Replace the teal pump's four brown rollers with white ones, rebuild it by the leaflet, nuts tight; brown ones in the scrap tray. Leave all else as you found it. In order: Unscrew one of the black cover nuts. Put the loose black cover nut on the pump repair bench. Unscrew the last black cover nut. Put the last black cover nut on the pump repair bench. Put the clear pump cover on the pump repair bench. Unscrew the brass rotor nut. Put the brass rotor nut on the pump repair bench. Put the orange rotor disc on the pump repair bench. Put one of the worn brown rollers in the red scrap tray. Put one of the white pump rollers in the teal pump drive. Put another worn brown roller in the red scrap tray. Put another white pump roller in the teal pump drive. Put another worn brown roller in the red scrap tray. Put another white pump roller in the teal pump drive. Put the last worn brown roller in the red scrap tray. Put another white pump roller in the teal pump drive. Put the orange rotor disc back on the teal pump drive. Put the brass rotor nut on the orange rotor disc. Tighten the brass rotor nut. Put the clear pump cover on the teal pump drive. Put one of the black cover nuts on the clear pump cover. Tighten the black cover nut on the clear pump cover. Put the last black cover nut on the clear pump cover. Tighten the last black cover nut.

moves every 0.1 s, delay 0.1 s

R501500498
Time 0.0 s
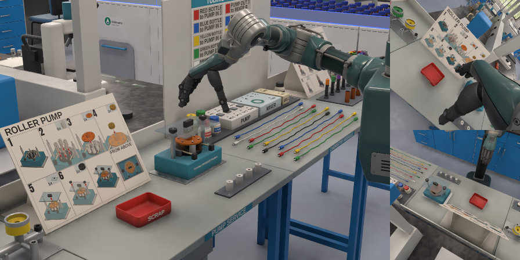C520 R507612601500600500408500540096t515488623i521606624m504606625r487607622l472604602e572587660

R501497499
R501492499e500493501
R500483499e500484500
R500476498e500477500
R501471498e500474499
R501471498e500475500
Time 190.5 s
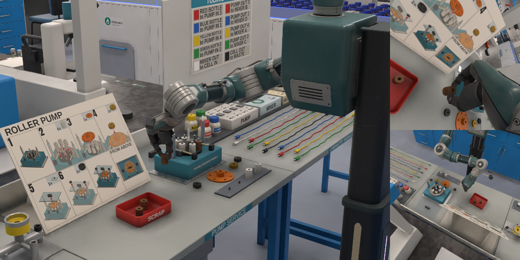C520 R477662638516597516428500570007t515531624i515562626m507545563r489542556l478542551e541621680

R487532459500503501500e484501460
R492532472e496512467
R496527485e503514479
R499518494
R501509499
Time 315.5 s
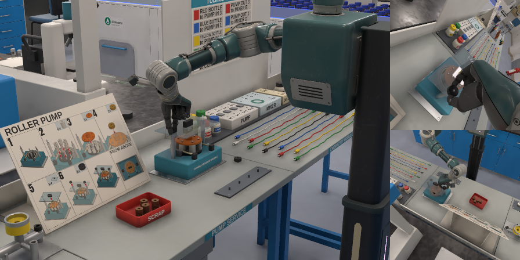C520 R482656682500600500533500594013t513527624i515566625m507545563r490543556l478542551e542589700

R502499499500447499500t501498500i500502500
R502499498499442499500t500496500i500503500
R501500498499441499500i500502500
R500500498499440500500i500502500m500499503r500498502l500499502
R501500498499440500500t501499500m500499506r500499504l500499503e543488528
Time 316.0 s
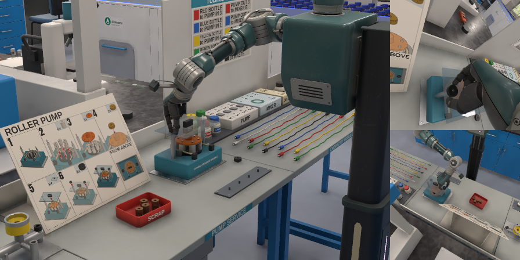C520 R482656682501600500450500587018t514523624i515568625m507545563r490543556l478542551e553583711

R501500498499441500500t501500500i500502500r500498507l501498505e541485524
R501500499499443500500m500500506l501499503
R500500498499446500500m500500506r500500504l501498504
R500500499499453500500r500500502
R499500499499464501500r500500502l501499503e502477500
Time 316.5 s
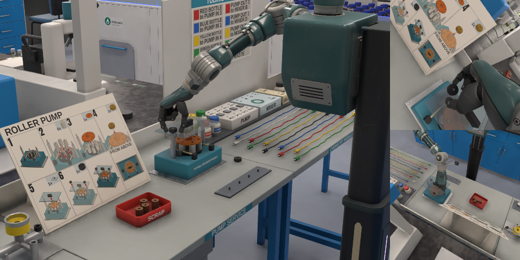C520 R482656682501600501400501507019t515523624i515570625m507544572r490541563l478539557e570575722

R500500499499472501500
R500499499499476500500r500499501l500500501
R500499499500477500500r500499501
R499499500500476500500e504516503
R500500498500473500500e511540508
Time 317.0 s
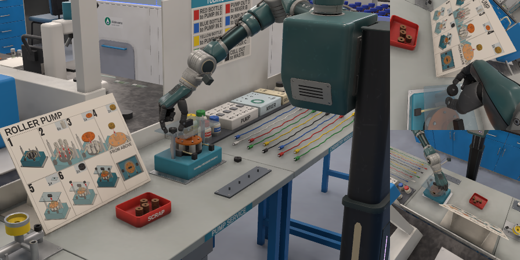C520 R482656682500600501408501461019t515523624i515571625m507544573r490540565l478539559e569566720

R501500498499471500500e512549506
R501500498499471500500e504547500
R500500498500466500500m499500501e496545494
R500500498500456500500
R500500498500447500500
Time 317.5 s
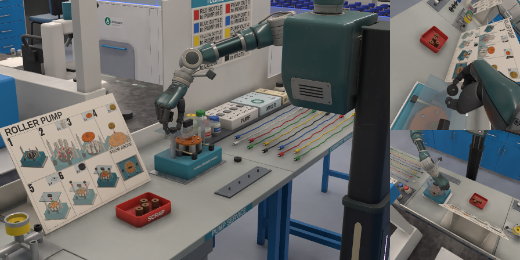C520 R482656682500600500440500420019t515523624i515571625m506544574r490540566l478539559e572586722

R500499498500443500500
R500499498500441500500
R500499499500440499500e446498462
R500498499500444499500t500505500i500497500
R500498499501453499500i500496500e459491465
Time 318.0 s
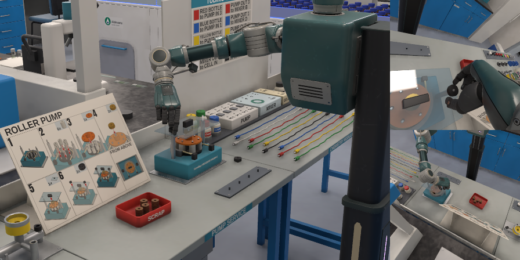C520 R482656682499600499534499406019t515523624i515570625m506544574r490540566l478539559e552593709

R501498500502466499500t500505500
R501498501502482500500t500505500i500496500
Rt499500500i500496500
R500499500501499500500t500499500i500496500
R500500499t500505499i500496499
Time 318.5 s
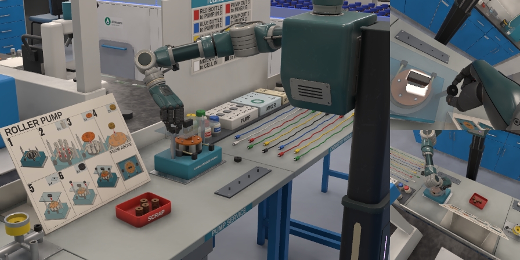C520 R482656682500600499568500427012t515528625i515566626m506544574r490540566l478539559e541590699

Rt501512497i501491497m500500497r500501498l501501498
R500500499501502500500t501517495i502485495r500500497
R500500499501519500500m500500497r500500497l501501497
R501500498501541501500i502485496m500500497r500500497e529503528
R502500499500556501500m500500497r500500497l500500498
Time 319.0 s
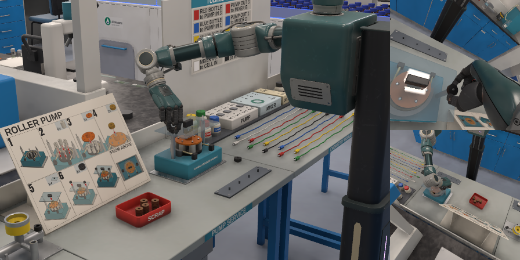C520 R482656682500600501556500417009t515531624i515565625m506544571r490540563l479540557e542591700

R501500498500559501500m500500497r500500497l500500498e547502537
R500501498500560501500t503514496m500500497r500500497l500500498
R500501498500560501500e550493530
R500501498500555501500m500500497r500501497l500501498
R500501498500548501500e528480516
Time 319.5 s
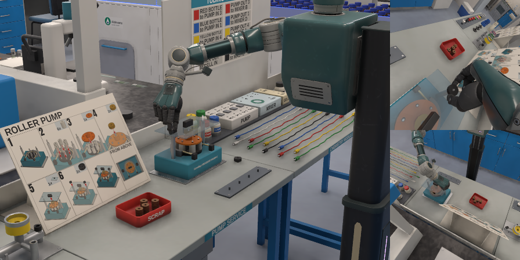C520 R482656682500600500459501409009t515530624i515565625m506544567r490540559l479540554e565590718

R500501499501543501500m500500497l500501498
R501501499501538501500
R501501499500533500500m500501498r500501499l500501499
R501501499500531500500
R501501498500531500500
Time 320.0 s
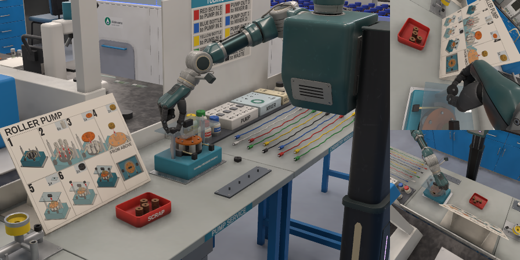C520 R482656682500600500409500459010t515530624i515565625m506545563r490542556l478542551e574577723

R501501498500533500500
R501501499500535500500e503522500
R500501499501538500500
R500501499501545500500e489523494
R500501499501553500500
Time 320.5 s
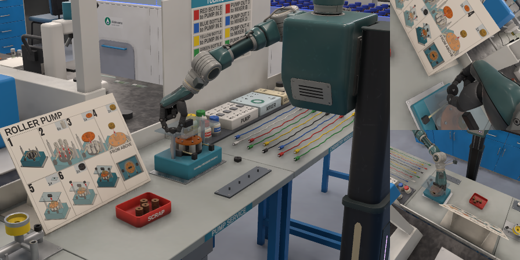C520 R482656682500600499402500520010t515530624i515565625m506545563r490542556l478542551e573584722

R500500499502559500500e464519481
R500500499502561499500
R499500499501561499500e456518471
R500500499501561500500
R501500499501561499500e459510467
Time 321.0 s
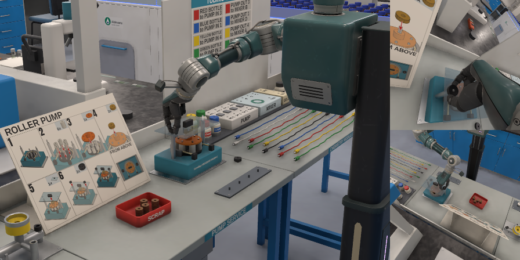C520 R482656682499600499456501590010t514529624i515564625m506545563r490542556l478542551e559591714

R501500499501561499500t503515496i502489497r499501500e459495467
R501499499501552499500t502507499i501495499e465486472
R501499499501538499500t500499500i499500500r500499500e475487479
R501499499500507498500i500501500r501499500
R501499499500474498500t501498500i500501500e506483510
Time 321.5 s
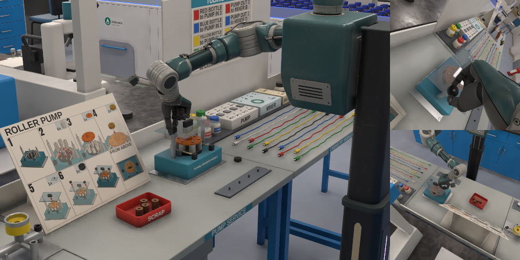C520 R482656682499600500537500593012t513528624i515565625m506545563r490542556l478542551e542590701

R502500499500452499500t501498500i500502500
R502500499500445499500t500496500i500503500
R502500498499444499500
R501500498499444499500
R501500498499445499500m500500501
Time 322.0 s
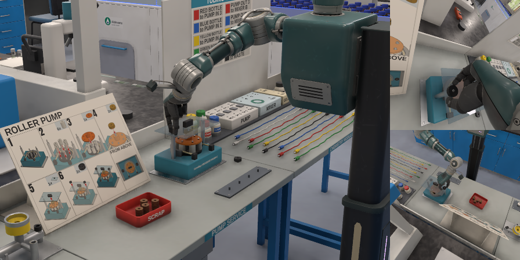C520 R482656682500600500448500585018t514524624i515569625m506545563r491542556l478542551e555581713

R501500498500445500500t500499500m500499504r500499502l500499501e539488524
R501500498499444500500
R501501498499444500500i500501500
R500501499499451500500r499500501l500500501
R500501500499461500500r499500501l500500501
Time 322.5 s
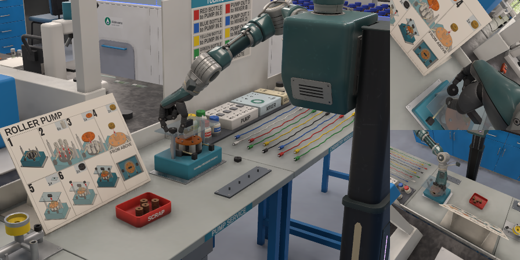C520 R482656682500600501401500517019t514523624i515569625m506544566r491541558l478541552e569576721

R500501499499468500500l501500502e497472497
R500501499499470500500r500500501
R500500500500474500500e491480494
R499500500500477500500e500507501
R500500499499478500500m500500501r500500501l500499501e509530507
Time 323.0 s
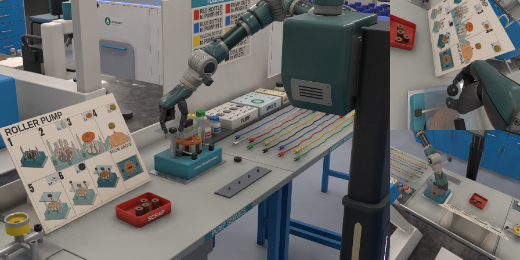C520 R482656682500600501407500464019t514523624i515570625m506544566r490541560l479541554e568564720

R501500498499477500500t501500500m500500502r500500502e512540508
R501500499500476500500m500500502l500499501e511542505
R500500498500468500500m500500502l500500501e503550499
R500500498500459500500e492550492
R500500498500452500500m500500502r500500501l500500501
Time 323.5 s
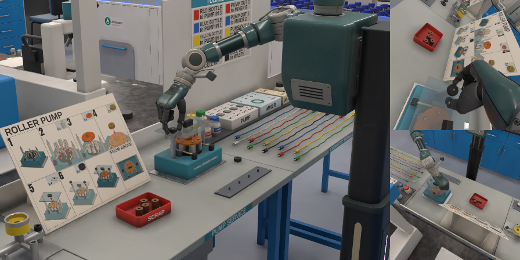C520 R482656682500600500432500426019t515523624i515570625m506544569r490541561l478540555e572582722

R500500499500448500500m500500502r500500502l500500502
R500500498500445500500t499500500m500500502
R500500498500444499500m500500502r500500502e450502468
R500500499500444499500m500500502
R499499500501444500500m500500503r500500503l501499502e450492461
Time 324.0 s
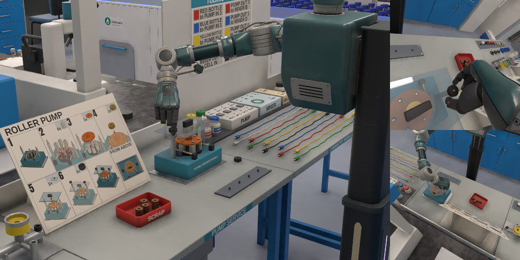C520 R482656682500600499516499401019t515523624i515570625m506543571r490541564l478540557e556593712

R500499500501449500500t500505500
R500499500502456500500
R501499500502470499500t500505500
Rt500504500
Rt500503499i500495499r500500499
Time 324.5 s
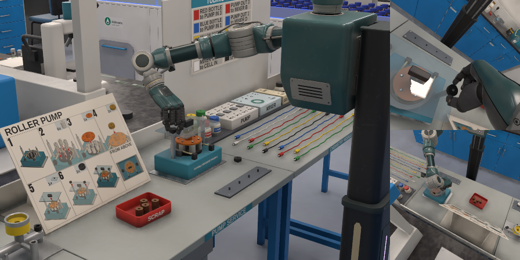C520 R482656682500600499577499436014t515527624i515570625m506543574r490541566l479539559e539590697

R500499499501500500500t501509498i501489498m500500498r500500497l500500498
Rt501514495i502485496m500500497l501500497
Rt501511497i501490498m500500497r500500497
R501499498501504500500t500511497i501490497m500500497r500500497l501501497
R501500498501522500500i501489497m500500497r500500497e510499512
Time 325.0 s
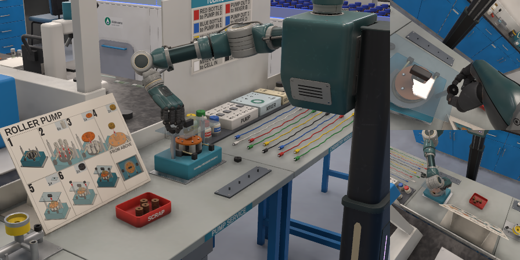C520 R482656682500600500577500437009t515530624i516566625m506543571r490541563l479539557e538590696

R501500498501541501500t501514496i502487496m500500497r500500497l500500498
R501500499500552501500t502516495i502487496m500500497r500500497l500500498
R501500499500554501500m500500497l500500498e541505535
R501500498500555501500t502514496i501488497m500500497r500501497l500501498
R501500498500555501500t503515496i501486497m500500497l500501498e545498531
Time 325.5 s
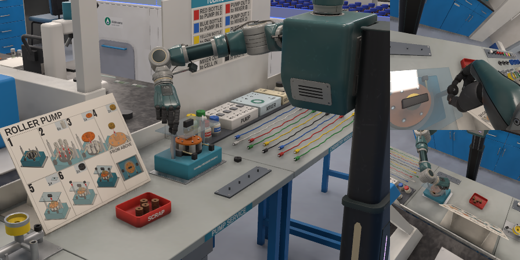C520 R482656682500600501515501401009t514531624i516565624m506543566r490540559l479540553e551591709

R501500498500554501500i501486496m500501498
R500500498500553501500t503516495r499501499l500501499e537488521
R500501498500547501500m500501499e529481516
R500500499500541501500t503515496i502488497m500501499r499501499e518472511
R500500499500537501500t502512497i501491498r500501499
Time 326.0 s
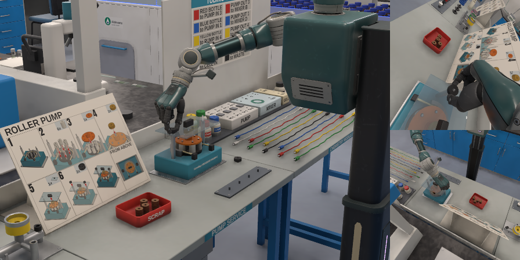C520 R482656682500600500433500426009t515530624i515565625m506544563r490542557l478541551e571586721

R500500499500534500500t502510497i501492498
R500500498500531500500t502507498i501495499
R500501498500530500500i501495499
R500501498501531500500m500500501
R500501498501533500500t501509498i500493498
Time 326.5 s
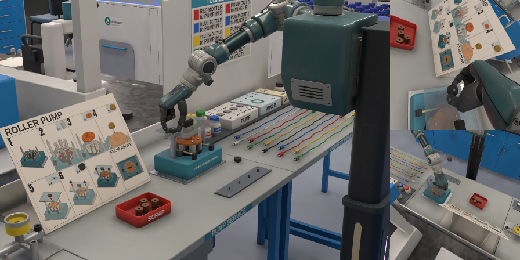C520 R482656682500600500404500472011t515530624i516566625m506545563r490543556l478542551e572573723

R500500499501536500500t502510498i501491498
R500500499500537501500t503512497i501490497e504548498
R500500499501537500500t504514496i502488497m500500499
R500500500501537500500t504516495i502488496
R499500499501536500500t504516495i502486496
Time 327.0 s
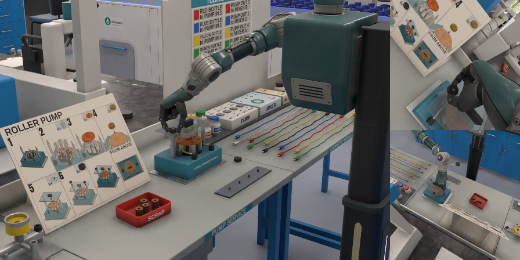C520 R482656682500600500407500538010t515530624i516565625m506545563r490543556l478542551e571588721

R500500499501536500500t503514496i501488497e478512488
R500500500501536500500t503516495i501487496
R500500500501537500500t504516495
R500499499501532500500e476505485
R500499500500523499500
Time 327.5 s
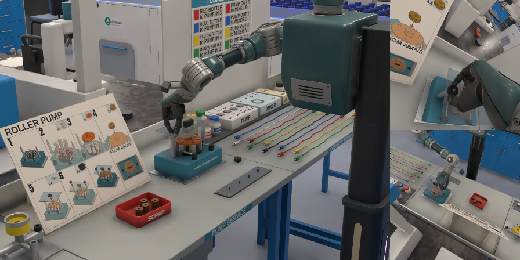C520 R482656682499600500441499581010t513530624i516565625m506545562r490543556l478542551e562593716

R501500499500499500500
hold
hold
hold
hold
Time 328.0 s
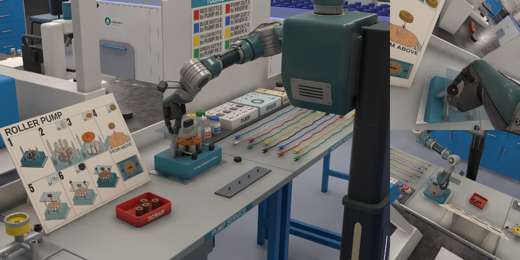C520 R482656682499600500444499583010t514530624i516565625m506545562r490543556l478542551e560593714

Rt504515496i501488497
Rt502507499i500495499
Rt500499500i501500500
Ri500501500
R500500499t500498500i500501500
Rt501498500i500502500
Rt500497500i500503500
Rt501497500
Rt500497500i500500499
